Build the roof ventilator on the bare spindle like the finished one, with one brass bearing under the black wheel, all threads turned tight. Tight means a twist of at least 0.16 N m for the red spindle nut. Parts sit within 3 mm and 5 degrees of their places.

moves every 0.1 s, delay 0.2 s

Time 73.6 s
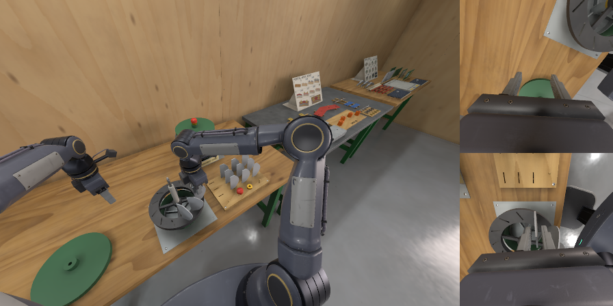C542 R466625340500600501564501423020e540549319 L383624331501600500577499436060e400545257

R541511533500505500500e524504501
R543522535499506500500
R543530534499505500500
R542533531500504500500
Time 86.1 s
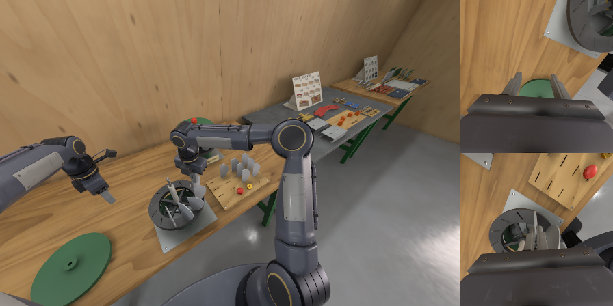C542 R461625350499600501594501466002e535555326 L383624331501600500577499436060e400545257

R503499497500504499500
R505499493500508500500
R507499488500515500500
R509499484500521500500
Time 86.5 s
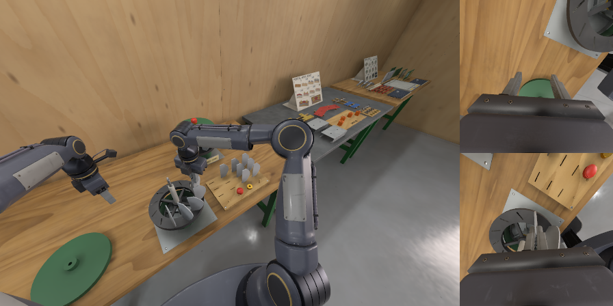C542 R461625349500600501593500462002e536554325 L383624331501600500577499436060e400545257

R508499481500524500500e506491490
R507499480500525500500e505492490
R505500483500521500500
R503500487500515500518
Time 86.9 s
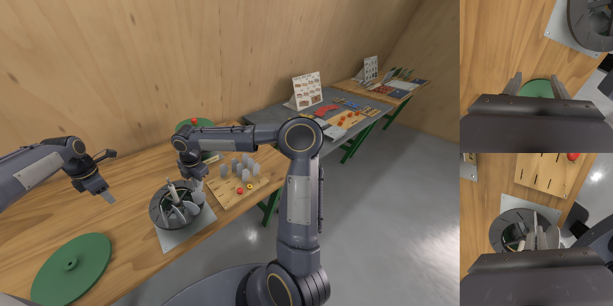C542 R464625343500600501577501437002e538550321 L383624331501600500577499436060e400545257

R502499492500508500500
hold
hold
hold
